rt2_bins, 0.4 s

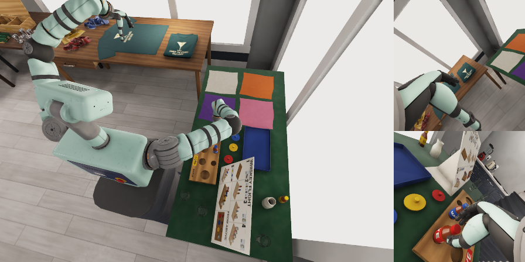R 366 -379 102, 0 0 -100, -100 -5 0, 35, tips 12 15 105, 18 63 105, 3 63 105. L 508 91 660, 0 0 -100, -100 0 0, 81, tips 13 10 103, 18 -89 104, 3 -90 105. Base. Camera -173 -442 1129, 46 17 -87, 24 -97 -6

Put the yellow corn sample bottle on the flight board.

0 128 128 150 128 128 128 141 128 128 128 128 128 128 128 128 128 128 128 128 128 128 128 0 128 128 128 128 128 128 128 128 128 128 128 128
